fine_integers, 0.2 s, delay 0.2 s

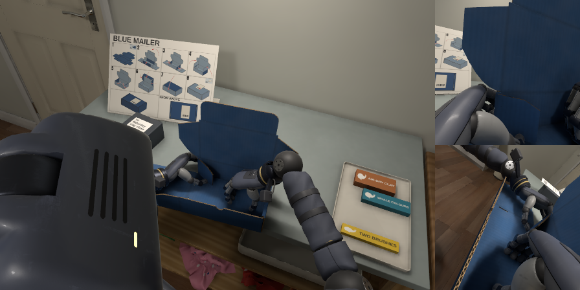R 524 -33 818, -6 0 -100, 5 100 -1, 51, tips 15 13 124, 21 80 126, 4 79 125, -12 81 122, -27 83 109. L 590 113 823, 41 -75 -52, -86 -13 -49, 49, tips 22 -17 121, 21 -80 125, 4 -80 126, -13 -81 122, -27 -83 109. Base. Camera -27 -184 1601, 67 28 -69, 40 -92 1
52435,-3342,81771,-851,-30828,72,5119,1516,1335,12409,2109,8007,12553,405,7900,12467,-1210,8099,12197,-2737,8266,10918,59041,11253,82285,17119,-19069,13937,4861,2211,-1667,12125,2092,-8029,12531,445,-8028,12559,-1278,-8061,12196,-2717,-8305,10917,0,0,0

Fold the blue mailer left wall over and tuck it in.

52280,-3495,79273,-905,-30814,161,5206,1521,1336,12410,2113,8026,12554,410,8160,12620,-1207,8114,12199,-2701,8292,10909,58173,13532,83109,17200,-17715,13953,6212,1422,-246,12143,2106,-8033,12554,449,-8034,12555,-1275,-8079,12197,-2720,-8306,10918,-5,0,1
